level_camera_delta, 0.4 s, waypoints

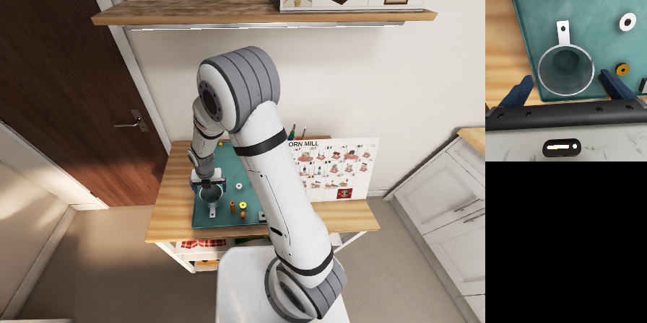R -138 666 407, 0 100 0, 100 0 6, 110. Base. Head -2 50. Camera 1638, 0 76 65, 100 0 0

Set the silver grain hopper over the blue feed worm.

R500526500500500500500 B500500500
